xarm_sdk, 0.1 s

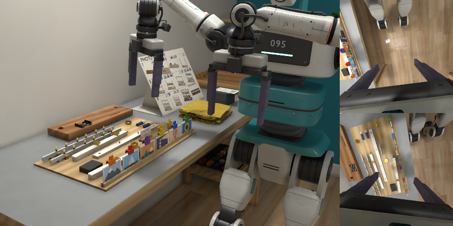R 360 -365 262, 0 -6 -100, 35 93 -6, 128. L 440 -5 262, 0 0 -100, 0 100 0, 128. Base. Camera 1330 347 574, -81 -50 -31, -54 84 3
right.set_servo_cartesian([360.1, -365.2, 261.9, -176.7, 1.4, 159.5])
right.set_gripper_position(850)
left.set_servo_cartesian([440.3, -5.2, 262.0, -180.0, 0.0, -180.0])
left.set_gripper_position(850)
base.move(0.0, 0.0, 0.0)

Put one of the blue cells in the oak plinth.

right.set_servo_cartesian([351.1, -378.4, 271.9, -175.8, 3.0, 148.0])
left.set_servo_cartesian([440.4, -5.1, 262.1, -180.0, 0.0, -180.0])
